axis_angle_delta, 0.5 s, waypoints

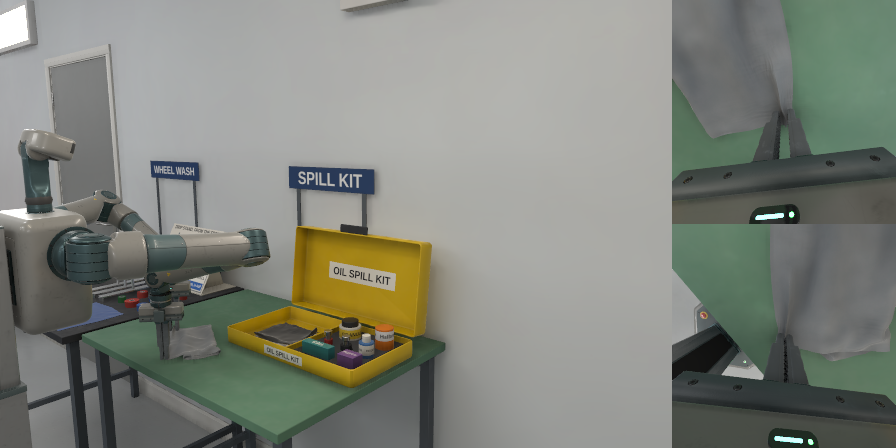R 371 -28 14, 0 0 -100, 75 -67 0, 2. L 534 181 14, 0 0 -100, -75 66 0, 13. Base. Camera -503 -1559 697, 73 66 -16, 67 -74 -1

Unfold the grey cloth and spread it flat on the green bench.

right position: 0.0 0.0 -0.3; rotation: -0.14 0.99 -0.10 0.2; gripper: 0.0
left position: 0.0 0.0 -0.1; rotation: -0.52 0.85 0.08 0.1; gripper: 0.2
base: 0.0 0.0 0.0
